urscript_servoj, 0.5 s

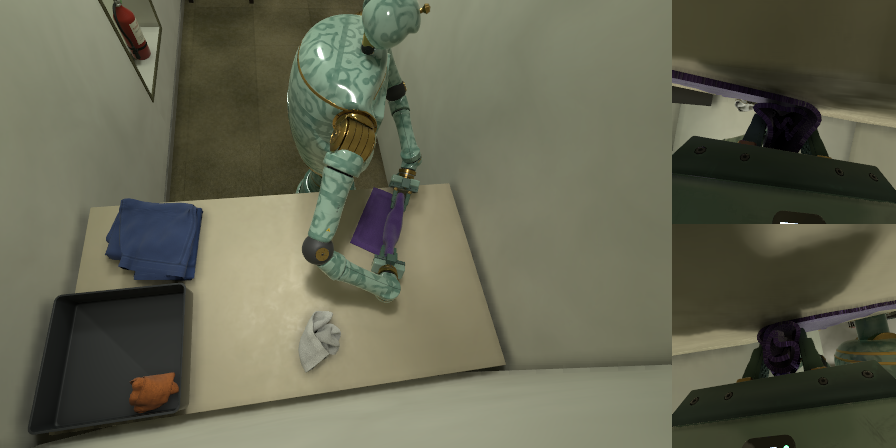R joints -17 53 -3 83 145 -89 92, 268 -353 23, 8 86 -50, -100 9 0, 34. L joints 33 12 -79 83 92 -32 126, 293 -162 22, -8 -89 -44, 100 -10 1, 38. Torso joints 385. Base. Camera 20 -831 1186, 3 43 -90, 99 14 10
servoj([-0.2962, 0.9291, -0.0555, 1.4528, 2.5275, -1.5603, 1.6039]) # right
rq_move(176) # right
servoj([0.5801, 0.2171, -1.3710, 1.4535, 1.6141, -0.5662, 2.2001]) # left
rq_move(168) # left
set_torso([0.385])
set_base([0.000, 0.000, 0.0000])

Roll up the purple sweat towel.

servoj([-0.2943, 0.9298, -0.0566, 1.4519, 2.5288, -1.5615, 1.6053]) # right
rq_move(202) # right
servoj([0.5803, 0.2172, -1.3687, 1.4509, 1.6222, -0.5688, 2.1935]) # left
rq_move(193) # left
set_base([0.000, 0.000, 0.0003])
